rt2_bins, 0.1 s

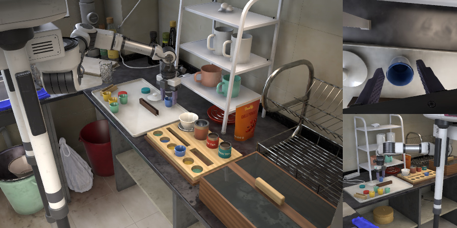R 753 189 36, 0 0 -100, 30 -95 0, 57. Base. Camera 14 -985 784, 46 72 -51, 84 -54 -1

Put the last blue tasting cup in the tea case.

0 128 128 128 128 128 128 215 128 128 128
